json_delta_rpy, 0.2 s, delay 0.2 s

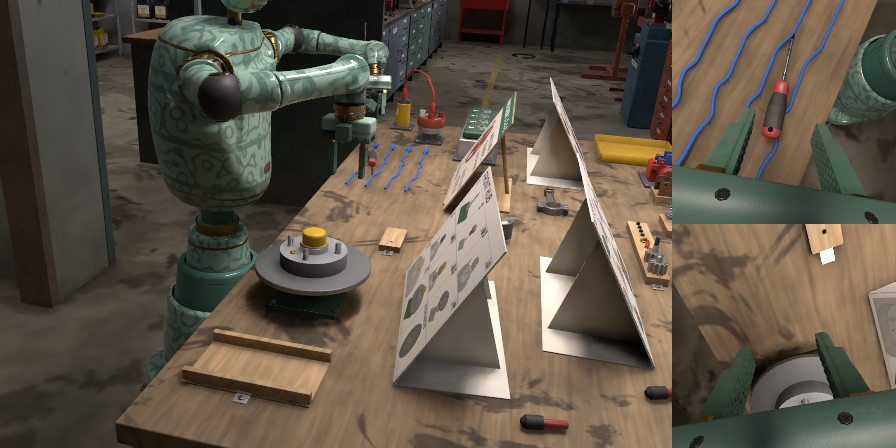R 428 -325 211, 1 0 -100, 99 -16 1, 56. L 384 454 162, 9 -55 -83, -98 -18 0, 52. Base. Camera 648 -1733 684, -15 91 -39, 98 18 4

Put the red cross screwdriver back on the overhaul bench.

{"right": {"grip": 0.50}}
